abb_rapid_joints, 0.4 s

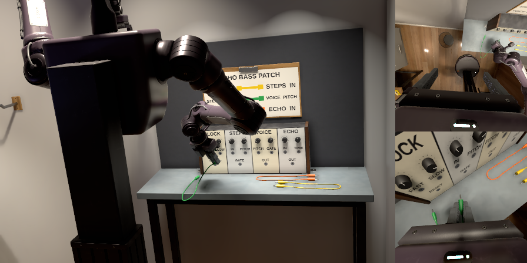R joints 38 27 -59 86 -56 -75 137, 551 -146 94, 47 -28 -84, -52 -86 0, 10. L joints 161 16 -140 90 -81 65 137, 463 173 579, 0 0 -100, 0 -100 0, 110. Torso joints 850. Base. Camera -1041 -566 640, 93 28 -24, 26 -96 -10
T_ROB_R: MoveAbsJ [37.9,26.7,-58.5,85.9,-55.5,-75.2,137.3], vmax, fine, tool0;
T_ROB_R: g_MoveTo 10.3;
T_ROB_L: MoveAbsJ [161.1,16.4,-139.7,89.5,-80.6,65.2,136.8], vmax, fine, tool0;
T_ROB_L: g_MoveTo 110.0;
Set_torso [849.8];
Set_base [0.0,0.0,0.0];

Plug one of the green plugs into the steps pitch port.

T_ROB_R: MoveAbsJ [43.2,43.9,-66.5,95.1,-47.1,-56.7,122.6], vmax, fine, tool0;
T_ROB_R: g_MoveTo 0.0;
Set_base [0.0,0.2,0.0];
